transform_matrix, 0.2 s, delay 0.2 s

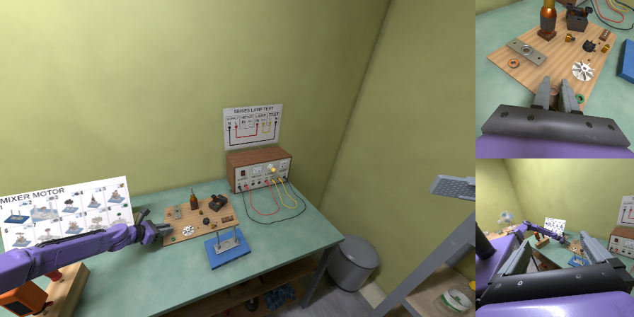R 322 -211 1365, 20 98 -7, 98 -20 1, 94. L 556 439 851, 71 -41 -57, -50 -87 0, 21. Base. Camera 139 20 1510, 85 19 -50, 22 -98 0
right matrix: 0.008 0.979 0.205 0.322 0.070 -0.205 0.976 -0.211 0.998 0.006 -0.070 1.365; gripper: 0.094
left matrix: 0.498 -0.498 0.709 0.556 -0.285 -0.867 -0.409 0.439 0.819 0.002 -0.574 0.851; gripper: 0.021
base: 0.000 0.000 0.000

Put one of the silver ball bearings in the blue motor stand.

left matrix: 0.499 -0.498 0.709 0.556 -0.284 -0.867 -0.410 0.439 0.819 0.003 -0.574 0.852; gripper: 0.000
